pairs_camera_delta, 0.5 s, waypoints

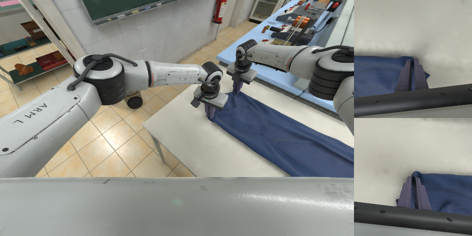R 349 -159 694, 27 43 86, 62 60 -50, 9. L 167 -15 600, 23 49 84, -78 -42 46, 8. Base. Head 0 57. Camera 1314, 0 -55 -84

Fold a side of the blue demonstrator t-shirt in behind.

R: position x=+3 y=+4 z=-2 grip=-5 | L: position x=+5 y=+3 z=-2 rotation rx=+0.0 ry=+0.0 rz=+0.1 grip=-5 | base forward=+0 left=+0 turn_left=+0.0
